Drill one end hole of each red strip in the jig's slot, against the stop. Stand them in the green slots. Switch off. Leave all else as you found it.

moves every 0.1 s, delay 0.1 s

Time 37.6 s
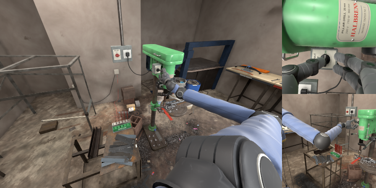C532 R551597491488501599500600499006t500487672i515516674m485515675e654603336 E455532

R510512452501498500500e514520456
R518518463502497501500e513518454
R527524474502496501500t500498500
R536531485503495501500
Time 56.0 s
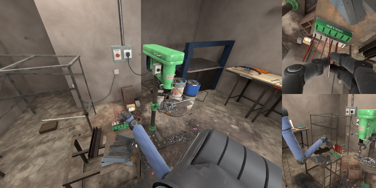C532 R448703452471576558417511445000t500490676i515509677m485510678e535691313 E455532

R455503496494511507500
R461504494497511507500
R471504494499510506500e492495511
R480503495499507504500e491497506
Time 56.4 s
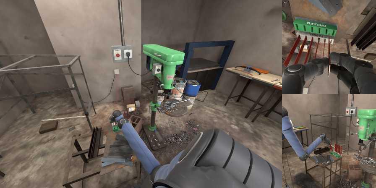C532 R430705450472578556409498458000t500491675i515509677m485510678e529689319 E455532

R489500496
R497498498501501501500
hold
hold
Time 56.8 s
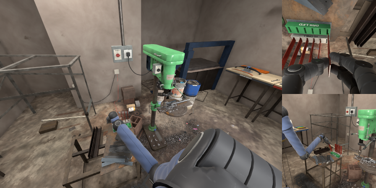C532 R426707450473578557407496463000t500491675i515509677m485510678e529688320 E455532

hold
hold
R500498499500500500500t500526485m500477487
hold
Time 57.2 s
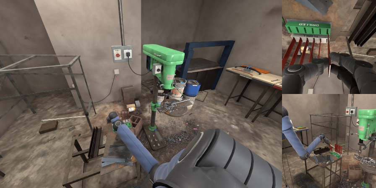C532 R426707450473577557407495463000t500491675i515509677m485510678e529688320 E455532

hold
R500497498
hold
hold
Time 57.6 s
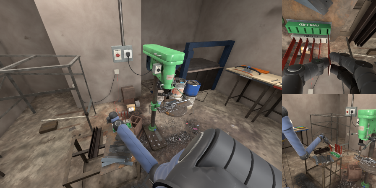C532 R426706450473578557407495463000t500491675i515509677m485509678e529688320 E455532

hold
hold
hold
hold
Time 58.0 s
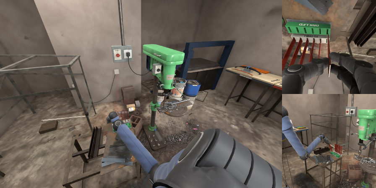C532 R426706450473578557407495463000t500491675i515509677m485509678e529688320 E455532

hold
hold
hold
R499500500
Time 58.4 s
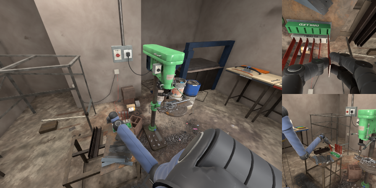C532 R426706450473578557407495463000t500491675i515509677m485509678e529688320 E455532

R499503502500501501500
R499504502
R500505502501501501500
R500504502
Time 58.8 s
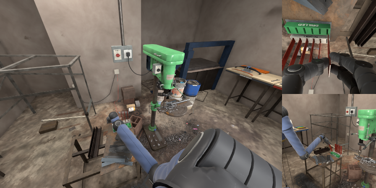C532 R425709451473578557407494464000t500491675i515509677m485509678e528688320 E455532

R500504501501501500500
R500504499
R500505499
R500506499
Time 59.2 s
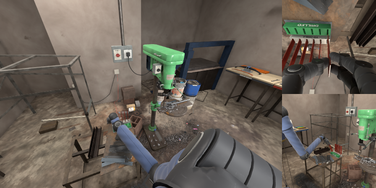C532 R425711451474577558407495465000t500491675i515509677m485509678e529688320 E455532

R500506499
hold
hold
R500500499
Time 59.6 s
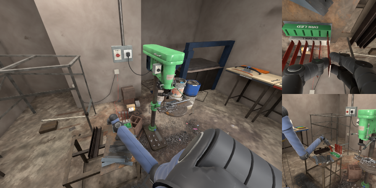C532 R425714452474577558407495465000t500491675i515510677m485509677e529689320 E455532

hold
Rt500525486i500479489m500476487
hold
hold
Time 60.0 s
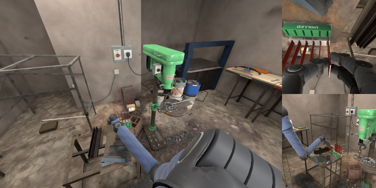C532 R425714452474577558407495465000t500491675i515510677m485509677e529689320 E455532

R502497497498500500500
R503495496496500499500
R500492499493500497500
R497491505490500495500
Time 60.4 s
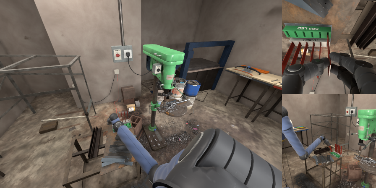C532 R426713451474580555407494465000t500491675i515510677m485509677e526688320 E455532

R494491514487500494500
R491492520484500493500
R489494523484500493500
R489497523485500494500
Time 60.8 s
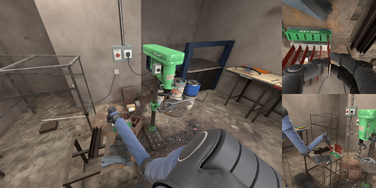C532 R423711457482591538406496466000t500491675i515510677m485509677e508680332 E455532

R493502518489501495500
R495505512494501496500
R497509508498501497500
R498510506500500498500
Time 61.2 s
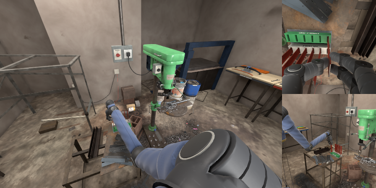C532 R421714464489596525406498467000t500491675i515510677m485509677e500672341 E455532

R498511503500500498500
R499509500
R500505499
R500500498501500500500
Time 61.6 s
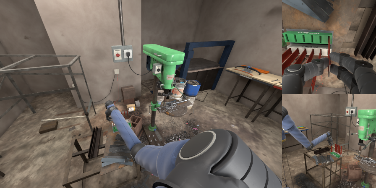C532 R420719466491596525406499467000t500491675i515510677m485509677e500671343 E455532

R500500498
hold
hold
hold
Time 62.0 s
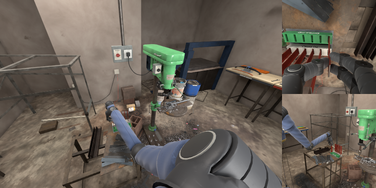C532 R420719466491596525406499467000t500491675i515510677m485509677e500671343 E455532

hold
R500498499
hold
hold
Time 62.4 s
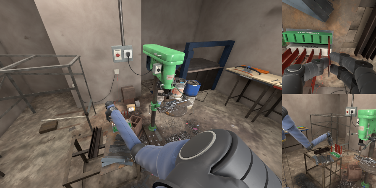C532 R420719466491596525406499467000t500491675i515510677m485509677e500671343 E455532

hold
hold
hold
R500497499
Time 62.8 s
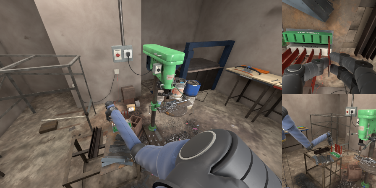C532 R420719466491596525406499467000t500491675i515510677m485509677e500671343 E455532

hold
hold
R500498499t500515493i500486494m500485493
Rt500503499i500497499m500497499
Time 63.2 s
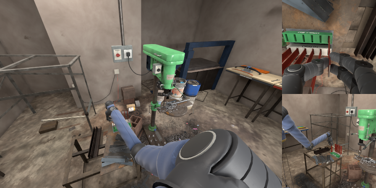C532 R420719466491596525406499467000t500491675i515510677m485509677e500671343 E455532

Rt500499500i500501500m500501500
Rt500498500i500502500m500502500
Rt500497499i500503499m500503499
Rt500496500i500505500m500505500
